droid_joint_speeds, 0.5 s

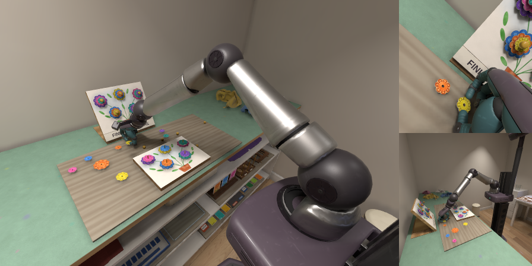R joints -9 67 23 66 -56 19 40, 706 268 17, 0 0 -100, 94 35 0, 11, tips 17 28 107, 17 64 108, 6 43 68, -10 40 61, -21 40 55. Torso joints 743. Base. Camera -3 366 542, 69 -47 -56, -51 -86 9

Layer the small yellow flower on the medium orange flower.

[-0.05, -0.53, -0.22, 0.64, -0.06, -0.14, 0.41, 1.00, 0.000, 0.000, 0.000, 0.000, 0.000, 0.000, 0.000, 0.000, -0.006, 0.000, 0.002, -0.006, -0.001, 0.003, -0.005, 0.000, 0.000, 0.000, 0.000]
